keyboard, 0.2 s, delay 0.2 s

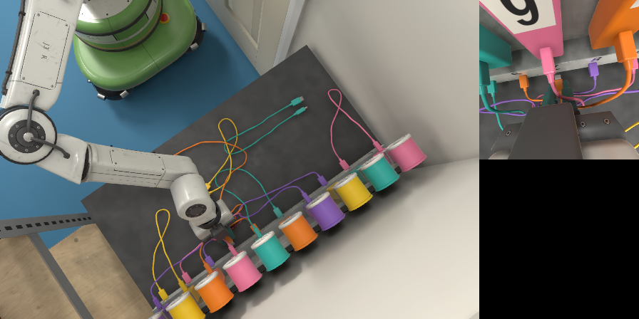R -31 1071 -92, 30 85 -43, -82 0 -58, 15. Base. Camera 1124, 0 100 10, 100 0 0

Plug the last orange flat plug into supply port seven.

> d7 s8 x15
